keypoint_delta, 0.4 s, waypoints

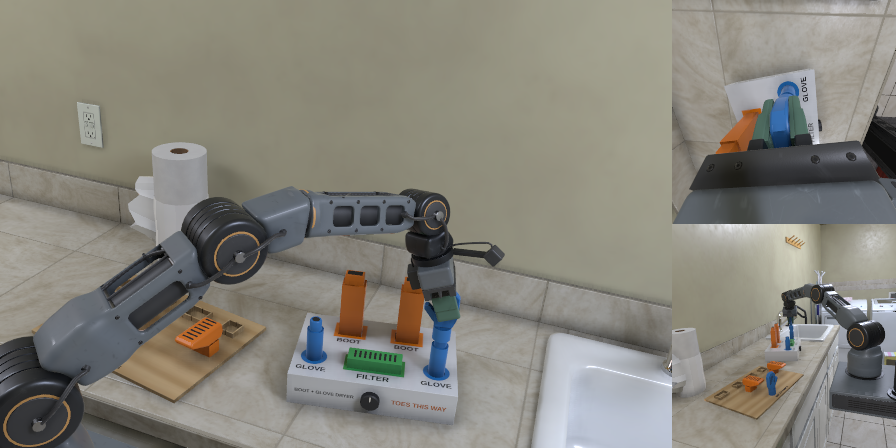R 229 610 979, 34 94 -5, -14 0 -99, 15. Base. Camera 809, 3 42 90, 100 -6 0

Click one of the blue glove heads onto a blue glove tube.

R500508500499499492501499508 B500500500
